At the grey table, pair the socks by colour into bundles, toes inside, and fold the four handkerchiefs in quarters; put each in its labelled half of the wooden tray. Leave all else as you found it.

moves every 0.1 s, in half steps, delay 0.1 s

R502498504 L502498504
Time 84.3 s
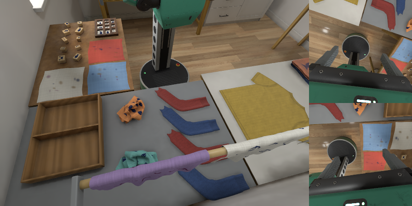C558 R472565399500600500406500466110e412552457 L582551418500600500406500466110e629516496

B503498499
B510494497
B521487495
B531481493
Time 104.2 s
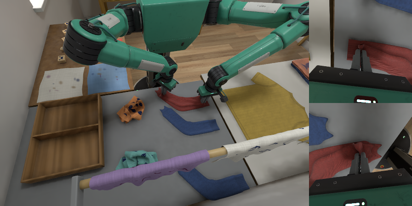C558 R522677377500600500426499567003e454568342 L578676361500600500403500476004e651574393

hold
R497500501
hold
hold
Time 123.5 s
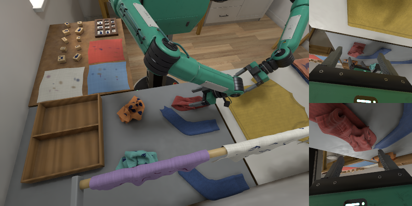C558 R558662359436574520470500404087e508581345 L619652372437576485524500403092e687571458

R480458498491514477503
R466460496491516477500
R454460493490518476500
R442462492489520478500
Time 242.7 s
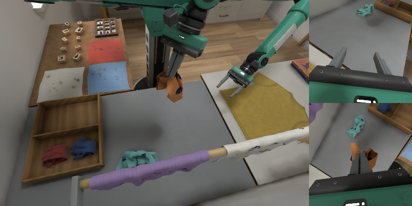C558 R517585327474591466420500560002e437530348 L594646357431547445437500578071e685569443

hold
hold
hold
L475486495497502505494
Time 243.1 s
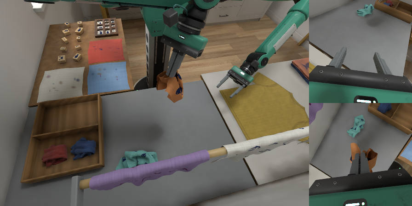C558 R517585327474591466420500560002e437530348 L594646357431547445437500578071e685569443

L453472487492506512490
L445468484491506513500
L444470483489504512500
L441474486490506510500
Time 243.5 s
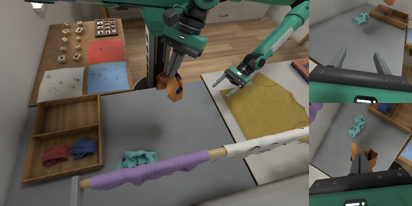C558 R517585327474591466420500560002e437530348 L587642354427540445440499580071e684574441

L444476486493506510500
L443476485493506510500
L440478485493506510500
L440482485493506510500
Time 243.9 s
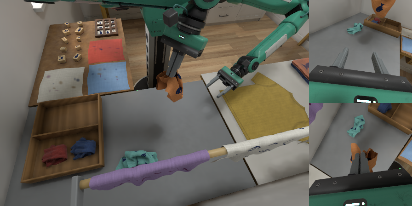C558 R517585327474591466420500560002e437530348 L573636349421530447444500583061e682583435

L444484486494506508500
L467490492497504505500
L488496499
hold
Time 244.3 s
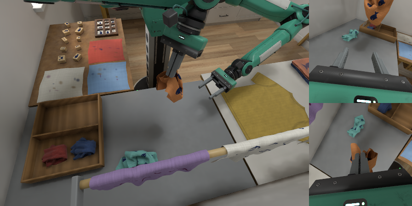C558 R517585327475591466420500560002e437530348 L563634346418524449447500585061e678591428

hold
L499498502
hold
hold
hold
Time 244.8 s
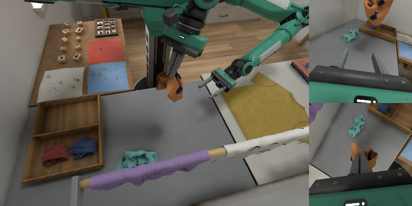C558 R517585327474591466420500560002e437530348 L563634346418524449447500585061e678591428

hold
hold
hold
hold
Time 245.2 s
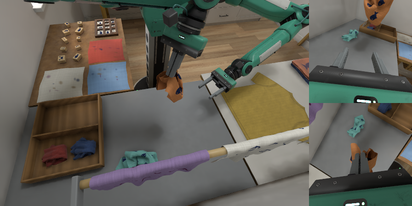C558 R517585327474591466420500560002e437530348 L563634346418524449447500585061e678591428

hold
hold
L464490502499496502503
L430480500498492503507
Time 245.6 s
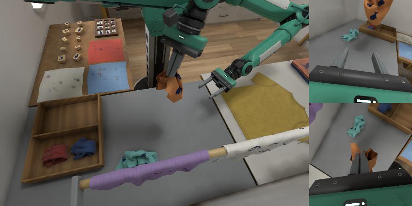C558 R517585327474591466420500560002e437530348 L563634346418524449447500585061e678591428

L422478497497492505500
L427478496497492505500
L433482495497490505500
L439484494497490505500
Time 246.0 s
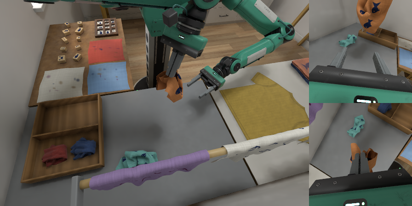C558 R517585327474591466420500560002e437530348 L548630345420521444443500582068e670614426

L444488493498494503500
L450492492498496503503
L454494490498496503500
L456496489499496502500
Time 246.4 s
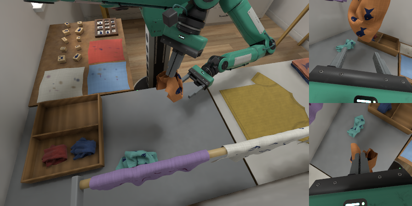C558 R517585327475591466420500560002e437530348 L535627343422517440439500579070e657630422

L460496487499496502500
L463498487498498503500
L470498484498498503500
L474498482
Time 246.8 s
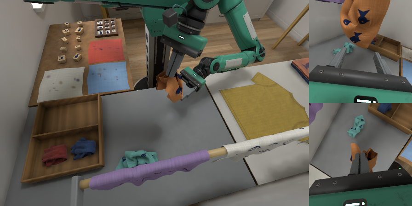C558 R517585327475591466420500560002e437530348 L527627340423516438437499578071e647638418

L476498481
L482498480
L490498486
hold
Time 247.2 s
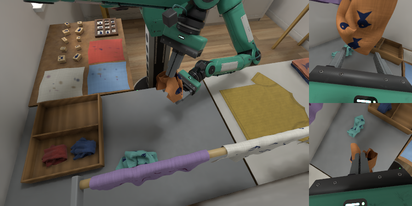C558 R517585327475591466420500560002e437530348 L521627335423514437437499577071e642639414

hold
hold
hold
hold
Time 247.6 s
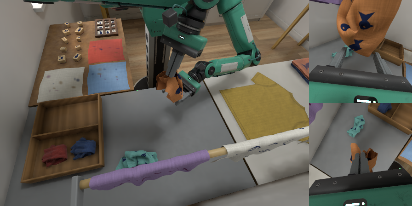C558 R517585327475591466420500560002e437530348 L521627334424514437436499577071e641639413

L499498504
hold
hold
L501498503
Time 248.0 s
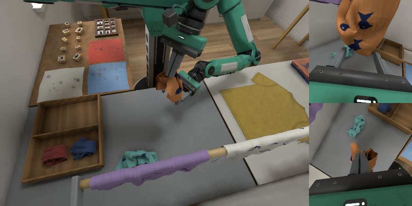C558 R517585327475591466420500560002e437530348 L521627334423514437437499577071e641639413

hold
hold
L497496501500498500490
L494494498500498500479
L493494500
